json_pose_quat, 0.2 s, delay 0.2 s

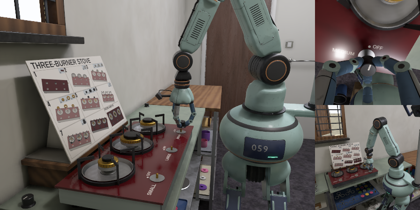R 75 -322 110, -7 -1 -100, -96 26 7, 21, tips 0 -17 145, 15 10 146, -17 10 145. Base. Camera 1031 -174 408, -94 -24 -23, -25 97 0
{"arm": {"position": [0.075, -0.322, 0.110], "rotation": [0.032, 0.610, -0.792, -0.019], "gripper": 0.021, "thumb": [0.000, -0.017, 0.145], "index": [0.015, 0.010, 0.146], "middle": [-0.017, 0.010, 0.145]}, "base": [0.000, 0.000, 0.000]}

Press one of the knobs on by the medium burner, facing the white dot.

{"arm": {"position": [0.076, -0.323, 0.101], "rotation": [0.033, 0.616, -0.787, -0.004], "gripper": 0.006, "thumb": [0.000, 0.006, 0.132], "index": [-0.019, -0.006, 0.121], "middle": [0.017, -0.007, 0.120]}}
